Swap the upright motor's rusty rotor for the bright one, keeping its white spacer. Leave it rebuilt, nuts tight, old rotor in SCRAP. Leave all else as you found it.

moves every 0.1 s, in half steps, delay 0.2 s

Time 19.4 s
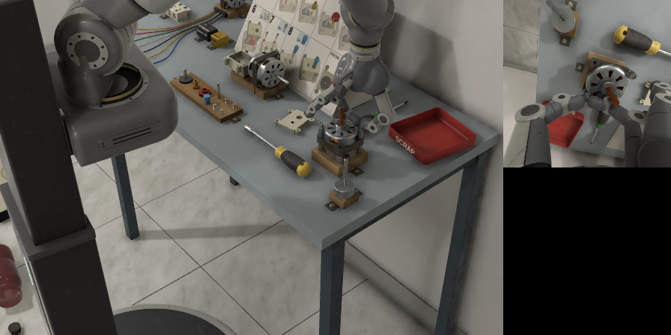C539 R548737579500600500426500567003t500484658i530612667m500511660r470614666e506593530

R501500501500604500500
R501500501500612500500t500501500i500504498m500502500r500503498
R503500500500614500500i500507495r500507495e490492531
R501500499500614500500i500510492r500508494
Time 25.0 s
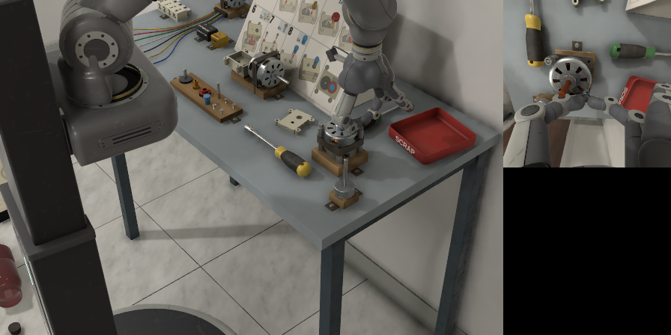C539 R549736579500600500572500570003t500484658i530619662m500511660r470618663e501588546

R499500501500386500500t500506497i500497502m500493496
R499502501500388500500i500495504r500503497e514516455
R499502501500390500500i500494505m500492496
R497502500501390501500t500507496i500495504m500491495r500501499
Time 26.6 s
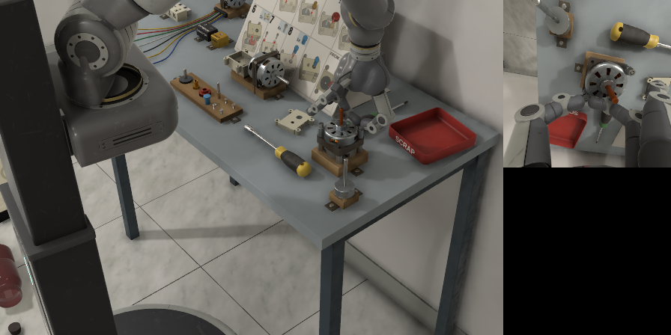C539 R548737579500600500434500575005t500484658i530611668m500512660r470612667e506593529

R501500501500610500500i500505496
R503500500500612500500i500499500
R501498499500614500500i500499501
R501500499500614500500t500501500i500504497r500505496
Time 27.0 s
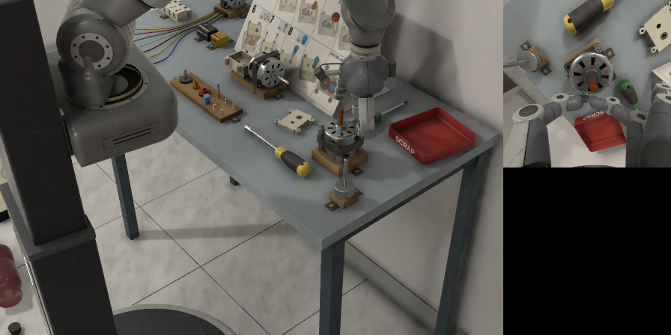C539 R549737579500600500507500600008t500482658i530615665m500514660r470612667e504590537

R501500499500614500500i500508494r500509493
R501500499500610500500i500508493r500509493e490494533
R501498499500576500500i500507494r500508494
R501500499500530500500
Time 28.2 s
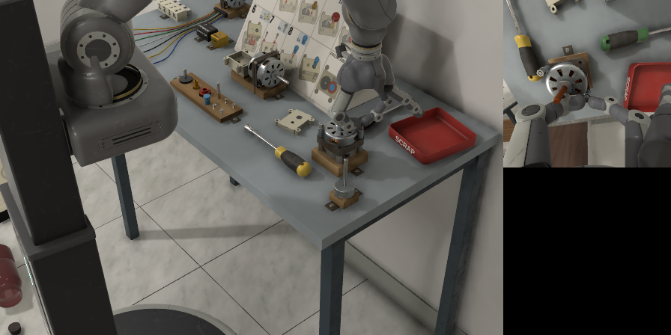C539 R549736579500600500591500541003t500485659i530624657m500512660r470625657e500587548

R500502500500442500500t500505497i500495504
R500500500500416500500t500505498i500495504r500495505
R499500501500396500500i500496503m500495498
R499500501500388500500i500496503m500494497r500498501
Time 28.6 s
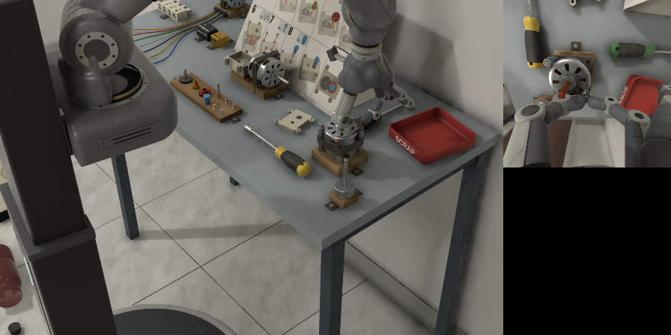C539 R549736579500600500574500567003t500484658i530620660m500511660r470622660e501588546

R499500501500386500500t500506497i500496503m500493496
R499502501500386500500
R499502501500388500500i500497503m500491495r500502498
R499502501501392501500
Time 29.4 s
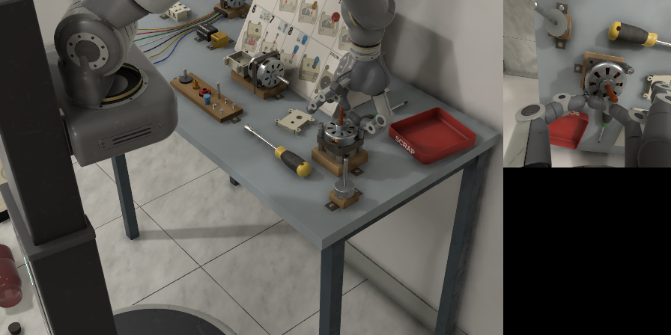C539 R548736578500600500426500567003t500485658i530613666m500511660r470614666e506592530

hold
Ri500497502m500487493r500499500
R499502501500504500500t500504498i500499501m500494497
R499502501500510500500t500499500i500501499m500500501r500501500
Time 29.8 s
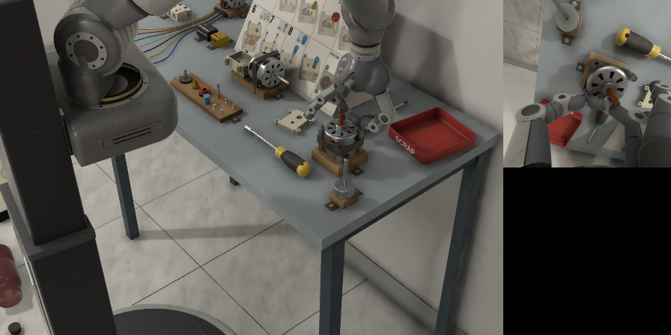C539 R548736578500600500420500560003t500485658i530611667m500511660r470616664e506593528

R499502501500530500500t500498500m500502500r500499502
R500502503500560500500t500497500m500503500
R501502501499586501500r500500501
R500500500499602501500
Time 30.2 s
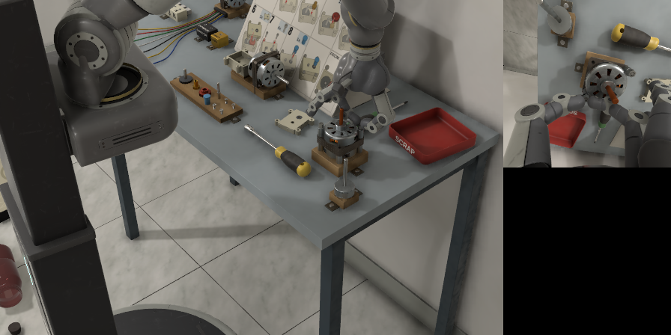C539 R548736579500600500431500573004t500484658i530611667m500511660r470616664e506593529

R500500500500610500500
R501500499500612500500r500502499
R503498500500614500500i500501500m500501500
R503498500500614500500t500501500i500505497r500504497
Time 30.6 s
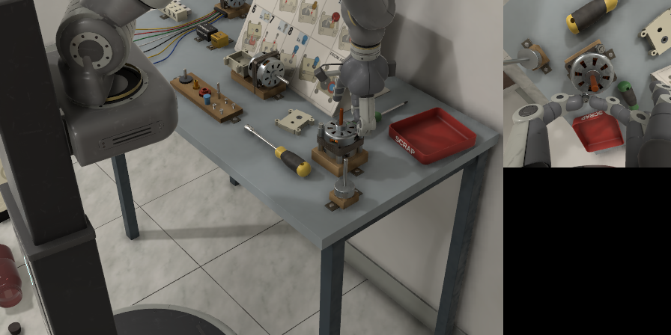C539 R548737579500600500503500600008t500482658i530612666m500514660r470615665e504590536

R501500499500612500500i500508494r500505496
R501500499500612500500i500509493r500506495
R501500499500586500500i500508494r500505495
R500500500500538500500i500505496
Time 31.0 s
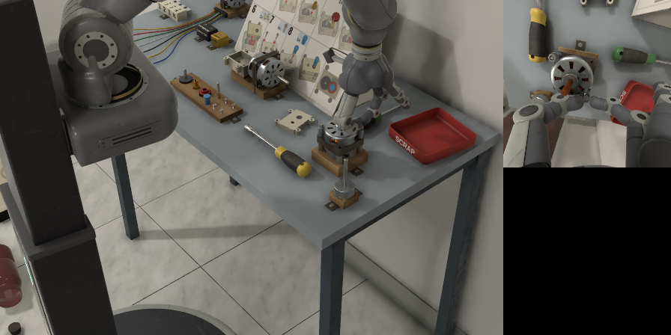C539 R549737579500600500578500562009t500482658i530617663m500514660r470620661e501588544

R499500499500508500500i500503498r500503498
Rr500503497
R500500500i500502498r500505496
R500500500499496499500t500505500m500495500
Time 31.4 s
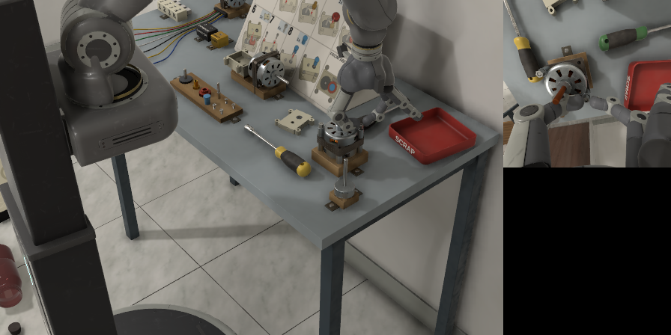C539 R549737578500600501593500537008t500483658i530623659m500514660r470622660e500587548

R500500500500494500500
R500500500500492500500t500505500m500495500
R501500501500492500500t500503498i500499500m500496498r500499501
R501500501500476500500i500497503m500495496r500496503
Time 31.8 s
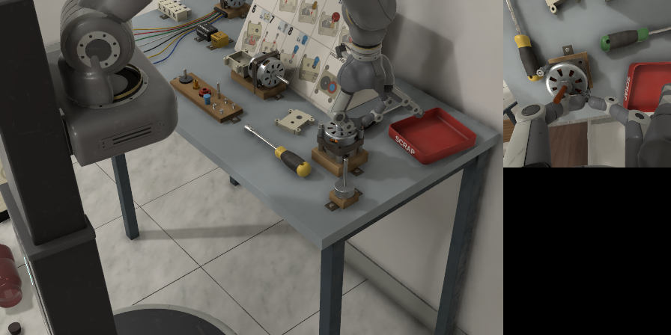C539 R549736578500600500591500540004t500485659i530625657m500512661r470625657e500587548

R501502501500448500500i500495504m500495497r500495504
R500502500500420500500i500495504r500495504e513508467
R499502501500400500500r500496503
R499502501500388500500t500504497i500496503m500495497r500496504
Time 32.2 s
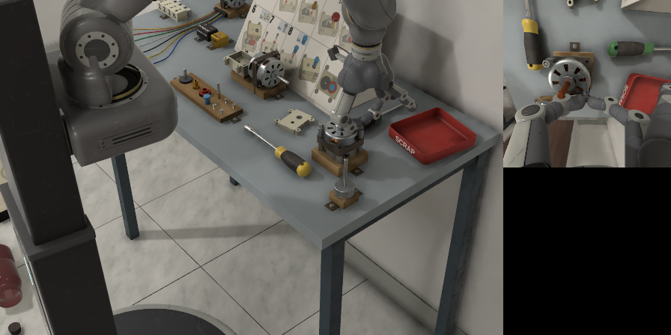C539 R549736579500600500581500558003t500485658i530623659m500511660r470621660e500587546

R499500501500384500500t500505497i500496503m500493497r500496504
R499500501500386500500
R499502501500390500500t500507497i500496503m500492496r500499500
R497502500500392500500t500507496r500501499
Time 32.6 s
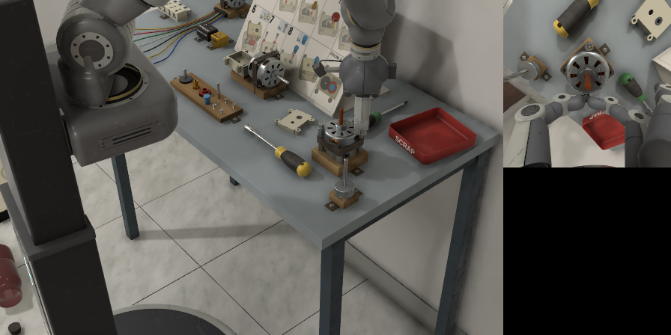C539 R548736579500600500502500600003t500484658i530616664m500511660r470617663e503589538

R499502499500394500500i500497502m500491495
R500502500499412501500t500508495i500497502m500490494
R500502500499454501500
R499502501500488500500t500509495i500498502m500489494r500502498
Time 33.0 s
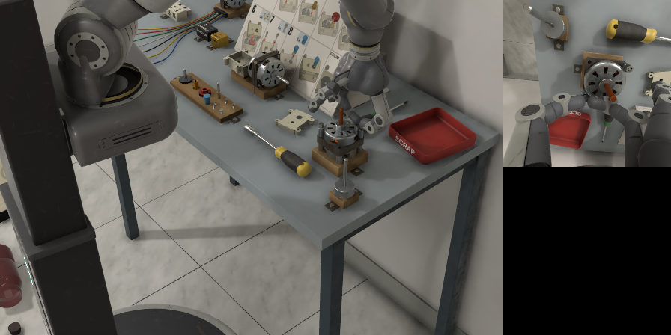C539 R548736578500600500429500570003t500485658i530613666m500511660r470614666e505592530

Ri500498502m500488493
hold
Rt500506497m500492496r500503498
R499502501501506501500t500501499i500501499m500498499r500503498
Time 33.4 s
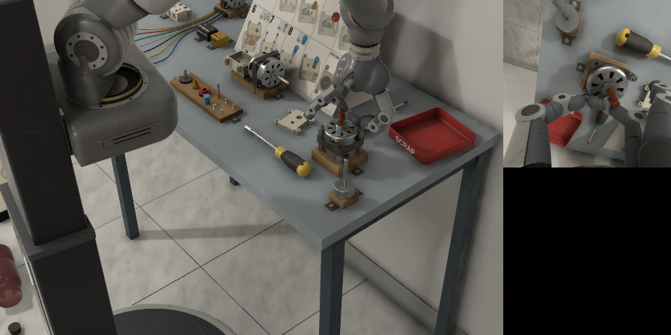C539 R548736578500600500421500561003t500485658i530611668m500511660r470612668e506593529

R500502503501522501500t500499500m500501500
R500502503500552500500t500497500m500503500r500501499e498498513
R501502501499580501500
R500500500499598501500
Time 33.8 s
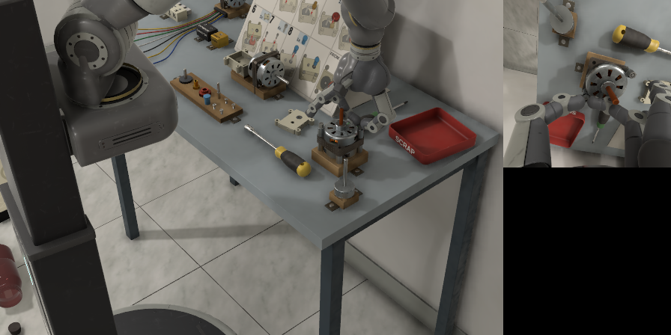C539 R548736579500600500428500570003t500484658i530611668m500511660r470614666e506593529

R500500500500606500500r500499500
R500500500500612500500i500502499m500501500r500501500
R503500500500614500500t500501500i500504497r500503498
R504498499499614499500i500508494r500507495
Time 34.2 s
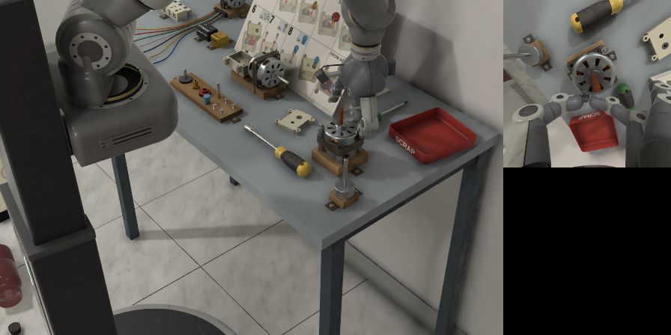C539 R548737579500600500496500600008t500482658i530611667m500513660r470612667e504591535

R501500499499614499500i500509493r500508493
R500500500500612500500
R501500499500596500500
R501500499500554500500
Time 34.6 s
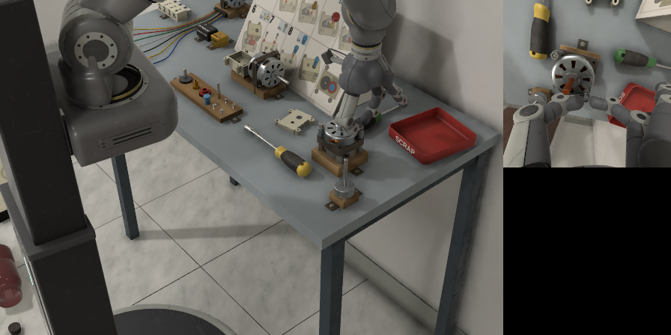C539 R549737579500600500574500567008t500483658i530620661m500514660r470619662e501588544

hold
hold
R500500500500494500500t500502499i500503497m500499500r500503498
R500500500500492500500t500505499m500495500
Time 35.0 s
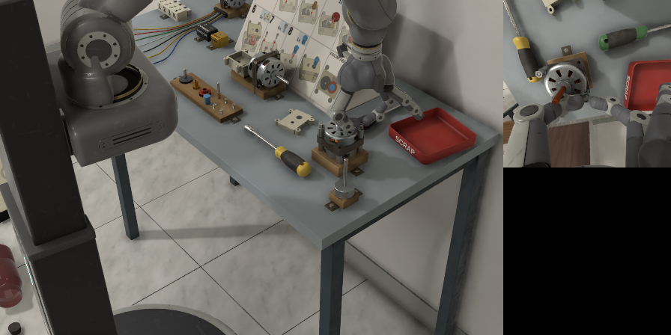C539 R549736579500600500593500538008t500483658i530622659m500514660r470622659e500587549

R500500500500492500500t500505500
R500500500500486500500t500499500i500501499m500495500
R500500500500462500500t500502498m500496497r500499501
R500500500500434500500t500503498i500497503m500495497r500497502e513506469
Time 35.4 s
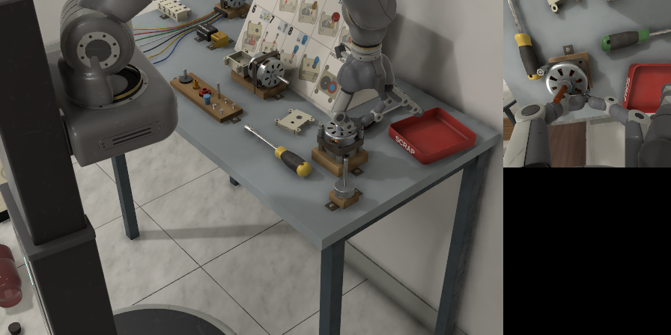C539 R549736579500600500591500542004t500485658i530624657m500512660r470625656e500587548

R497500500500410500500t500505498i500495504r500497503
R497500500500394500500i500494505m500495498r500497503
R499502501500386500500i500494505m500494497r500494504
R499502501500386500500t500505497i500495504m500493496r500497503
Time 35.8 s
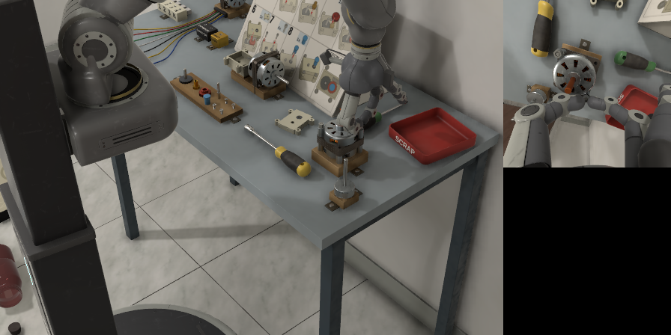C539 R549736579500600500554500584003t500484658i530621660m500511660r470623659e502588543

R499502501501388501500t500506497m500492496
R499502501501390501500i500496503r500502498
R499502501500392500500t500507496m500491495
R497502500500398500500
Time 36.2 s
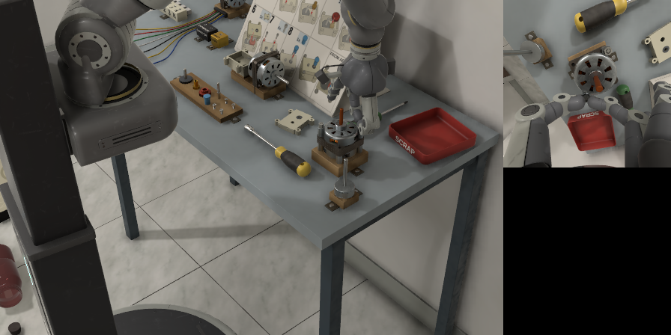C539 R548736579500600500471500596003t500484658i530616664m500511660r470617664e504590534

R500502500500432500500i500497502m500490495r500502498
R500502500500474500500t500508496i500497502m500489494r500503498
hold
Rt500509495i500497502m500487493r500503497
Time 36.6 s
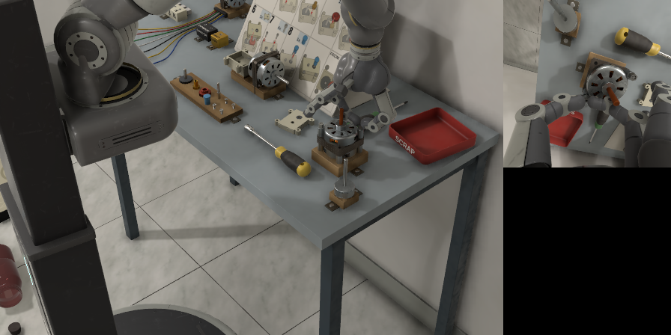C539 R548736578500600500421500561003t500485658i530613666m500511660r470613667e506593528

Rt500508496m500489494r500501499
R499502501500504500500t500503498i500499500m500495497
R499502501500512500500t500499500i500501499m500501500r500501499
R500502503500536500500t500498500i500502499m500502500
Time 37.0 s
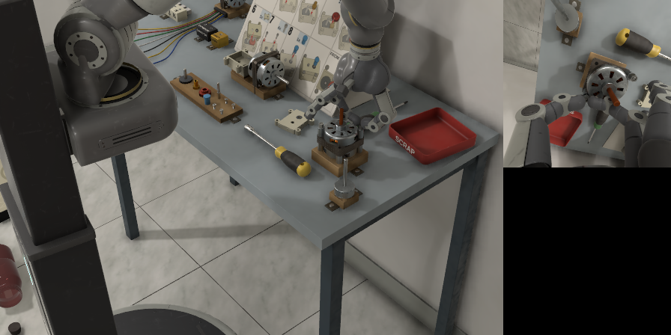C539 R548736578500600500421500561003t500485658i530610668m500511660r470612667e506593528

R500502503499566501500t500497500i500502499m500503500
R500500500499590501500
R501500501500602500500e490490525
R501500501500610500500i500501499m500501500r500505496
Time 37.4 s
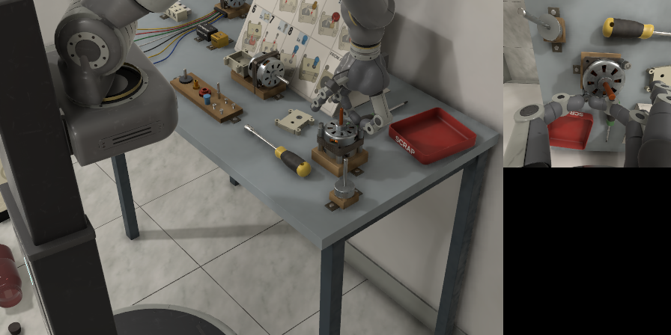C539 R548736579500600500447500585007t500483658i530612667m500513660r470609669e506592531

R501500499500614500500t500501500i500505496r500507495
R503498500500614500500i500507495r500510492
R501500499500614500500i500509494r500508494
R501500499500614500500i500508494r500505496
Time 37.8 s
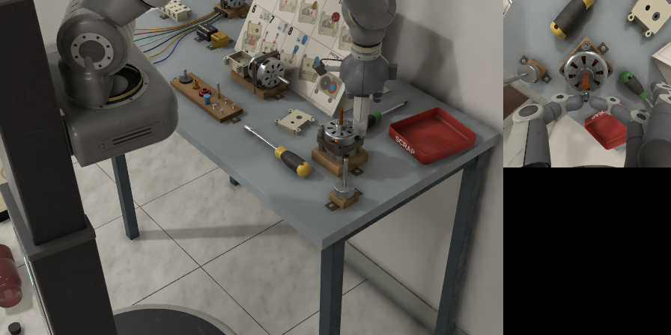C539 R549736579500600500529500596008t500482658i530614665m500514660r470611668e503590538

R501500499500610500500r500505496
R501498499499576499500r500505496
R500498500500530500500r500505496
R500500500500504500500r500505495
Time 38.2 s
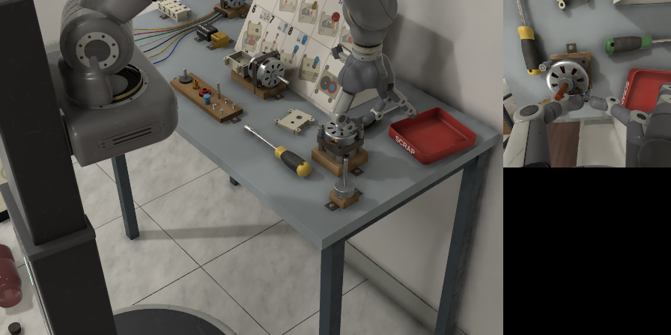C539 R549736578500600500590500544008t500483658i530623659m500514660r470616664e500588546

Ri500501499r500505495
Rt500502500i500502498m500499500r500505495
R499500501500496500500t500505500m500495500
R499500499500494500500t500502500i500501499
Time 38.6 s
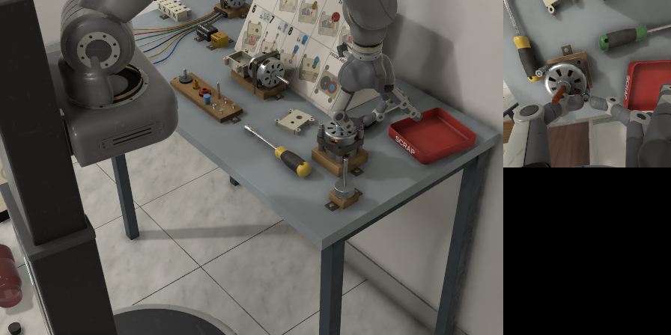C539 R549736579500600500593500538008t500483658i530623658m500514660r470618662e500587548

R500500500500492500500t500500499m500495500
R500500500500490500500t500501499m500498499r500505495
R500502500500472500500t500504498i500497503m500496497r500504497
R499502501500444500500i500495504m500496497r500502498
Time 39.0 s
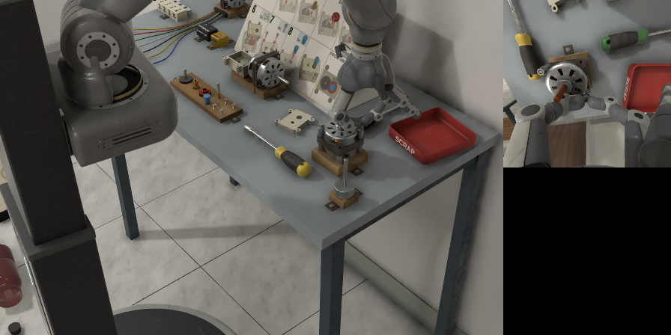C539 R549736579500600500591500542003t500484658i530625657m500511661r470619662e500587548

R499502501500416500500i500494505
R499502501500396500500t500505498i500497503m500494497r500499500
R499502501500386500500i500496503r500495503e518514454
R499502501501384501500t500505497i500495503m500493496r500494504
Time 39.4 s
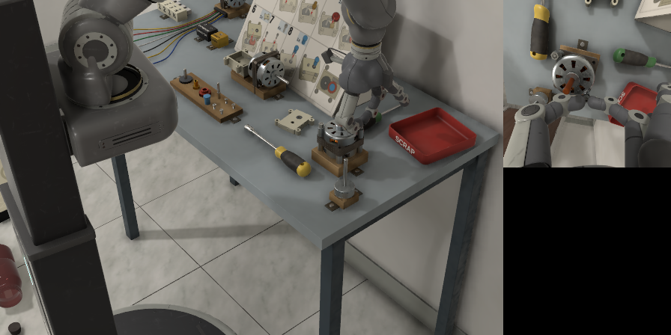C539 R549736579500600500559500580003t500485658i530620661m500511660r470621660e501588544

R499502501501386501500t500506497i500497502m500492496
R499502501500390500500i500497502m500491495r500498502
R499502501500392500500t500507497i500497502m500490495r500498502
R497502500500394500500t500507496i500496503m500490494r500497502
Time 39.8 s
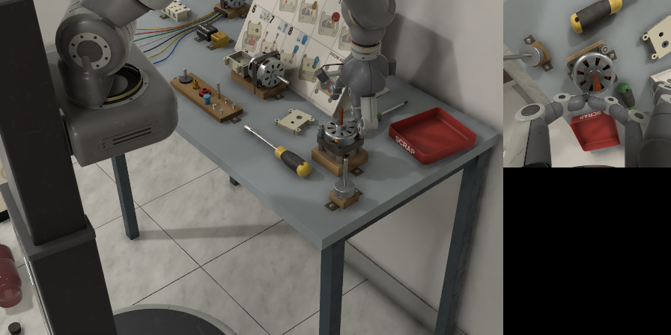C539 R548736579500600500476500597003t500485658i530616664m500511660r470615664e504591534

R497502500500420500500t500508496m500489494r500496503
R499502501500462500500
Rt500508495i500498502m500488493r500497502
hold
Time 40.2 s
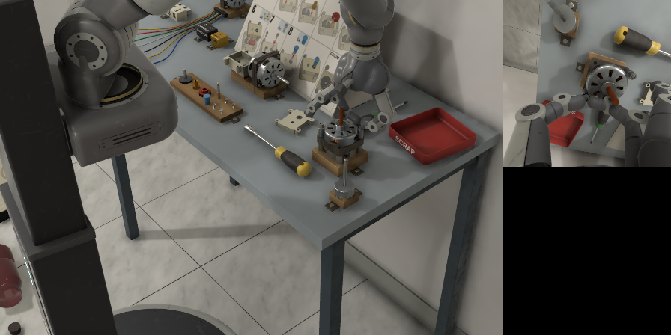C539 R548736578500600500421500562003t500485658i530612667m500511660r470612666e506593528

Rt500509495i500497502m500486492r500497502
R499502501500504500500t500505497i500499500m500493496r500500501
R499502501500508500500t500500501i500501499m500499500r500502499
R499502501501528501500t500498500m500502500
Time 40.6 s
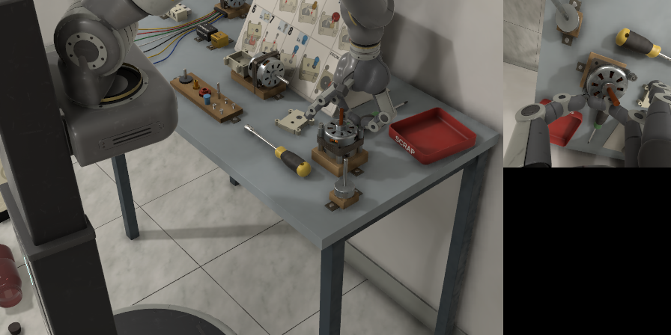C539 R548736578500600500421500561003t500485658i530610669m500511660r470610668e506593528

R499502501501558501500t500497500m500503500
R501502501499584501500
R501500501499600501500
R501500501500606500500
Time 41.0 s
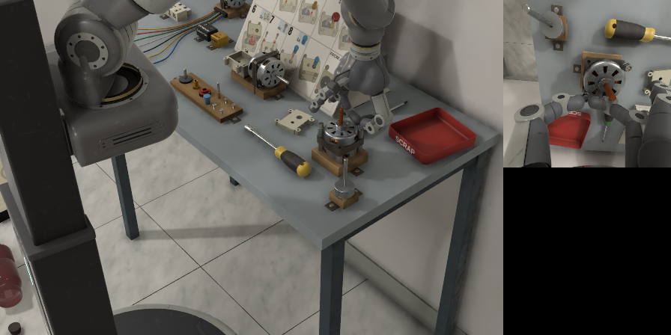C539 R548736579500600500443499582006t500483658i530611667m500512660r470612667e506592529

R501500499500610500500e490488531
R501500499500610500500
R501500499499612499500t500501500i500506496m500501500r500505496
R501500499499614499500i500510493r500509493
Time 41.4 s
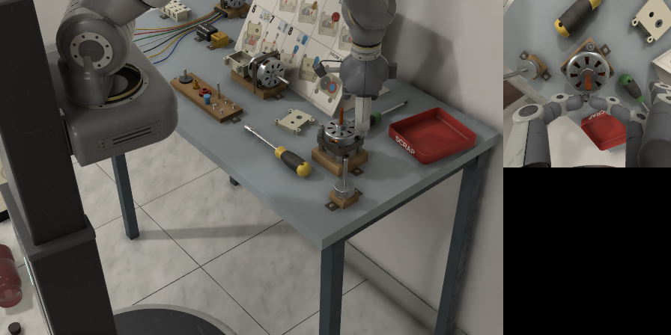C539 R549736579500600500521500598008t500482658i530611667m500514660r470612667e504590537

R501498499500612500500i500510492r500510492
R501498499500592500500i500507494r500508494
R500500500500548500500i500504496r500505496
Ri500503497
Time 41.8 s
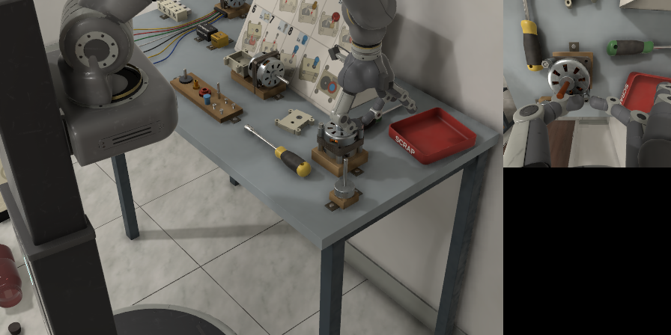C539 R549736578500600500587500549008t500483658i530620661m500514660r470620660e501587546

R500500500500500500500r500501499
Rr500501499
R500500500500498500500t500505500i500501499m500495500
R500500500500494500500
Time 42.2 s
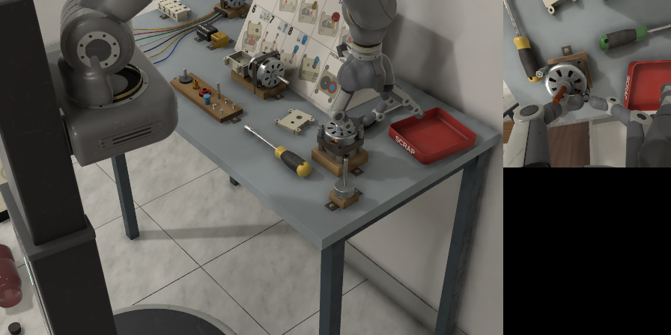C539 R549736579500600500593500538008t500483658i530624657m500514660r470624657e500587548

R500500500500492500500t500501500m500495500
R501500499500492500500t500502499m500498499
R500502500500480500500t500503497i500497503m500495496r500497503
R500502500500454500500t500504498m500495497r500495504
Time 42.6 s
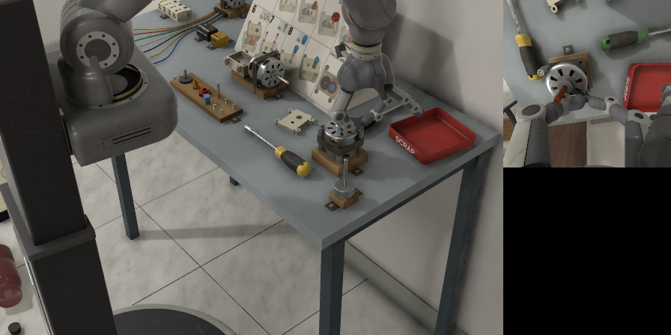C539 R549736579500600500591500541004t500484659i530625657m500511661r470624657e500587548

R500500500500426500500t500504498i500496504r500494505
R499500501500404500500i500495504e515510460
R499502501500390500500i500495504r500497502
R499502501501386501500t500505497m500494497r500497502
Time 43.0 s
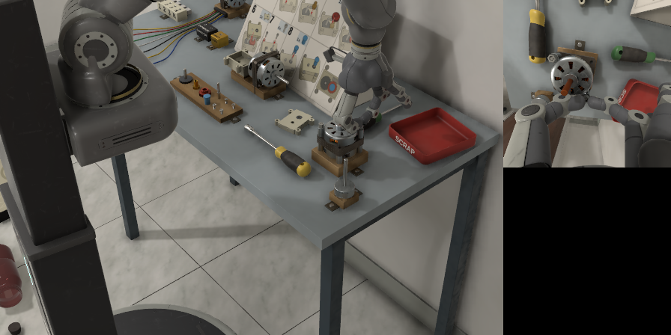C539 R549736579500600500566500575003t500485658i530622660m500511660r470619661e501588544

R499500501500386500500i500497502m500493496r500497502
R499500501500388500500i500497502m500492496r500497502
R499502501500390500500t500506497i500497502r500497502
R497502500500394500500i500497502m500491495r500497502
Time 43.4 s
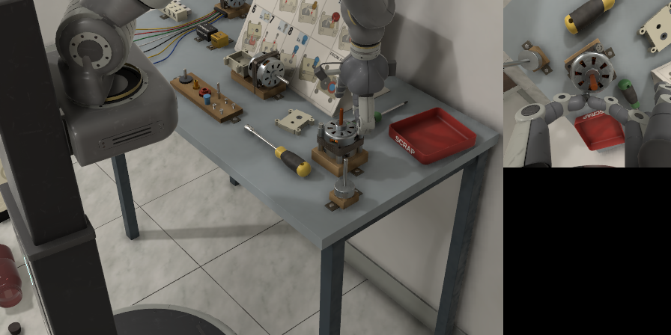C539 R549736579500600500496500600003t500485658i530617663m500511660r470616663e504590535

R497502500500406500500t500507496i500497502m500490495r500498502
R499502501500446500500
R499502501499482501500t500508495i500498502m500489494r500498502
hold
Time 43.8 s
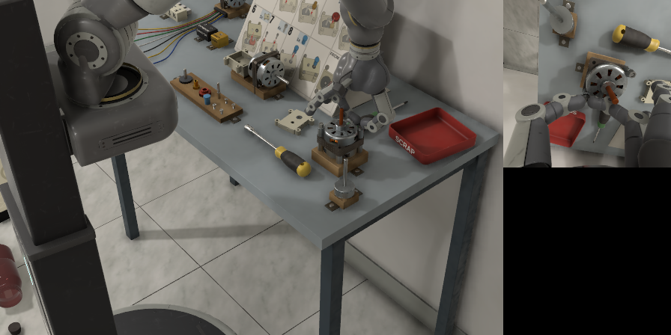C539 R548736578500600500422500563003t500485658i530613666m500511660r470614665e506593528

R499502501501502501500t500509495i500497502m500488493r500497502
hold
Rt500510494i500497502m500486492r500497502
Rt500507496m500490494r500498501
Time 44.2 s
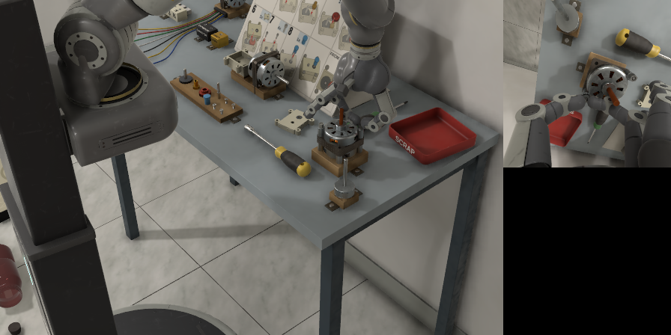C539 R548736578500600500420500561003t500485658i530611668m500511660r470611667e506593527

R499502501500506500500t500502499i500501500m500497499r500501500
R499502501500518500500t500499500i500501499m500501500r500502499
R499502501500544500500t500497500i500501499m500503500
R500502503500572500500
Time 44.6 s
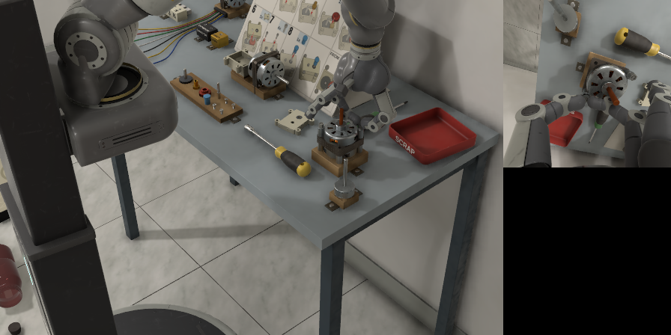C539 R548736578500600500423500563003t500485658i530610668m500511660r470611668e506593527

R501500501499594501500
R503500500499606501500e491490529
R501500499500610500500
R501500499500610500500
